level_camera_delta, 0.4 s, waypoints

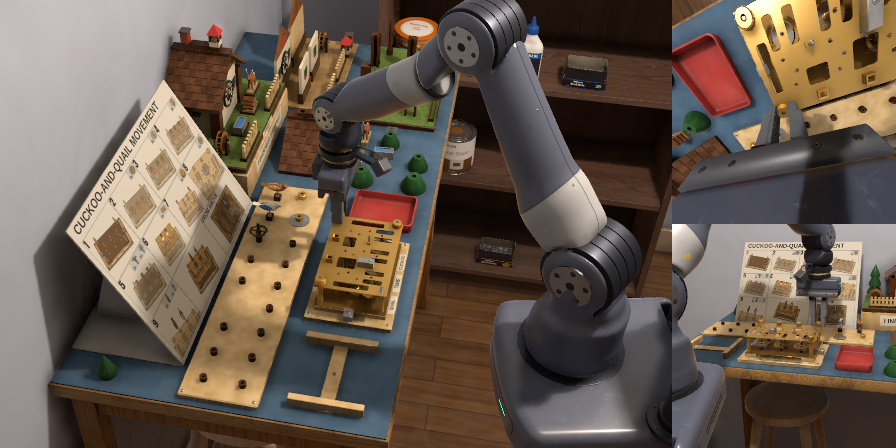R 11 1075 1274, 1 100 0, -26 0 -97, 15. Camera 1160, 0 65 76, 100 0 0

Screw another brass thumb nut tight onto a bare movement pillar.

R499502499500524500485
